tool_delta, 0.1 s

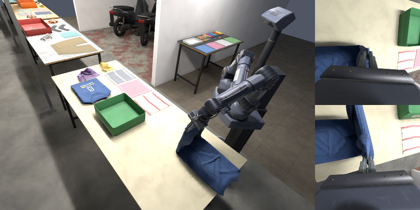R 424 769 851, -42 91 6, -53 -30 80, 4. L 242 768 702, -41 91 7, -52 -30 80, 7. Base. Camera 1045, 5 64 76, 100 -8 0

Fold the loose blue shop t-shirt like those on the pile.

R504490483497502500496 L504489483497502500499 B500500500
